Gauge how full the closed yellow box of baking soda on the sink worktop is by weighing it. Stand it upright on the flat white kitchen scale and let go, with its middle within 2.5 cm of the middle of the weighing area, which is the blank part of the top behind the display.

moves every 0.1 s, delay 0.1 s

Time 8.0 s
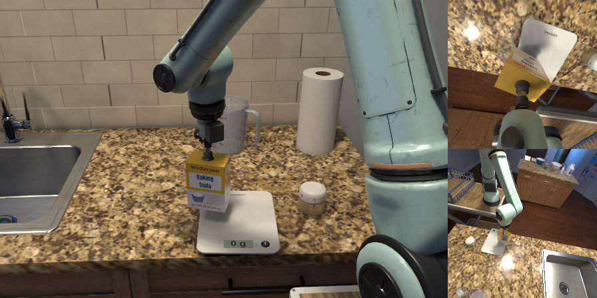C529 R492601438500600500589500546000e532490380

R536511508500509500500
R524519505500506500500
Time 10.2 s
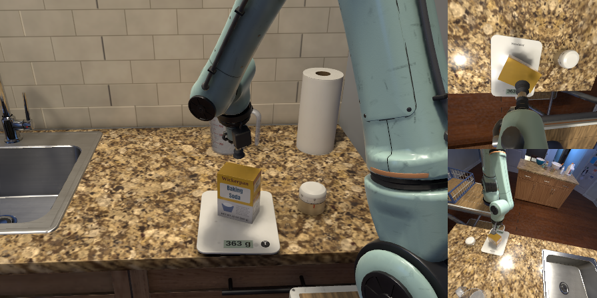C529 R505600441513596526592478532040e530486370

R497472492518500492500
R497473490518500492500
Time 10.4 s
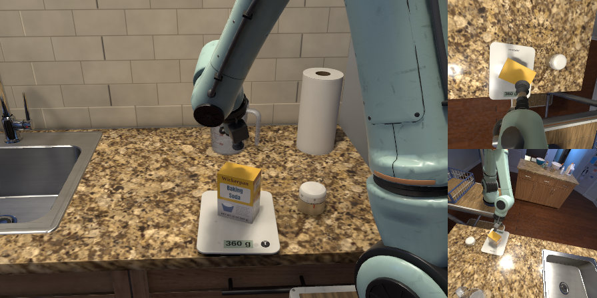C529 R504594440519590539591468528040e529484362

R496475489517500492500
R496482491514500493500
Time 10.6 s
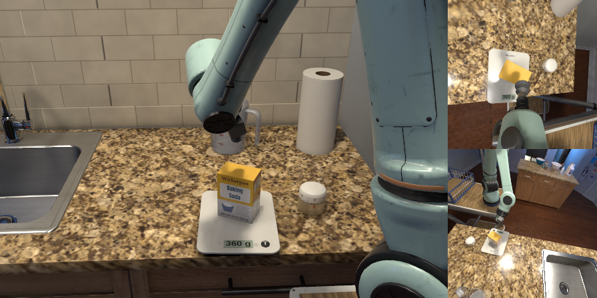C529 R503588437525583550588459524040e531482356

R498489493510501495500
R500495496
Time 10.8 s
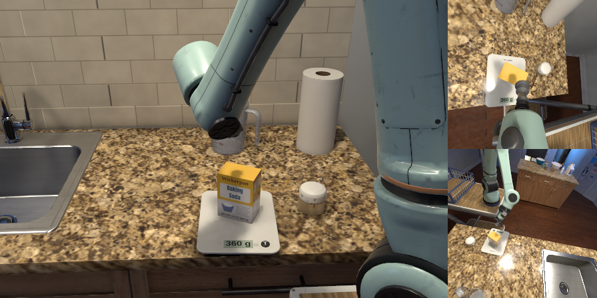C529 R502585436529576558586453519040e532481353

R500498499502500499500
hold
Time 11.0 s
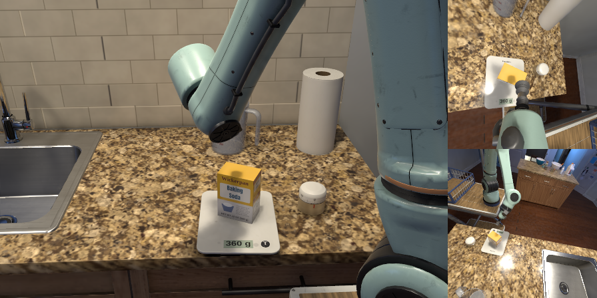C529 R502585435530575559586452518040e532481352

R501499499
hold
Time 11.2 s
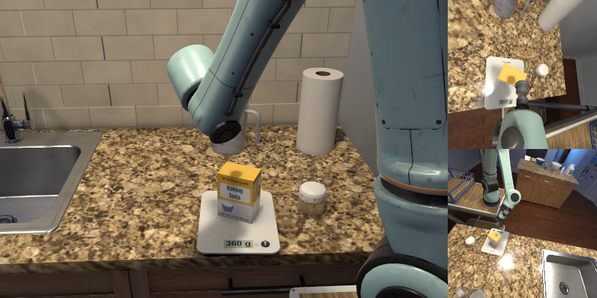C529 R502585435530574560585451517040e531481352

hold
hold
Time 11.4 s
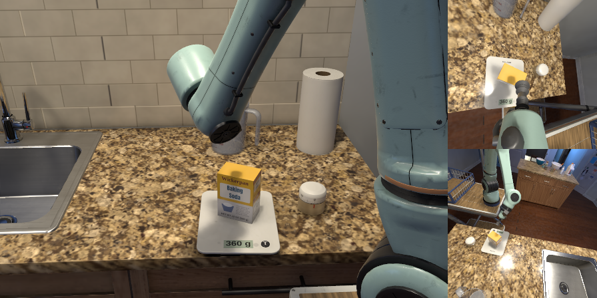C529 R502585435530574560585451517040e531481352

hold
hold
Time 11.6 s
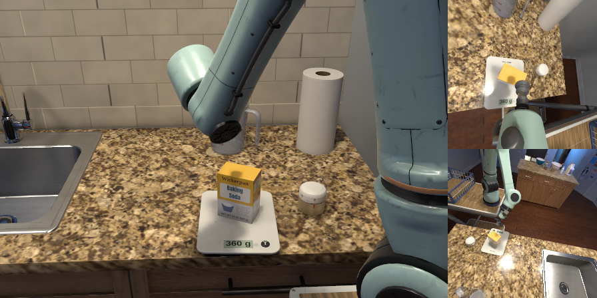C529 R502585435530574560585451517040e531481352

hold
hold
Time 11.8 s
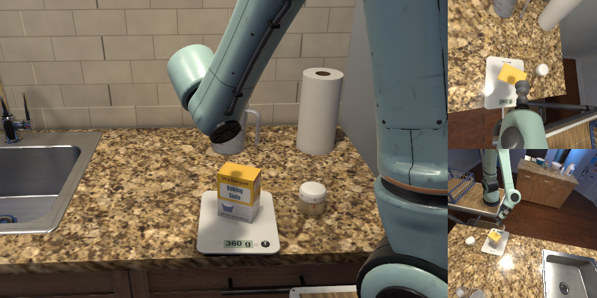C529 R502585435530574560585451517040e531481352

done
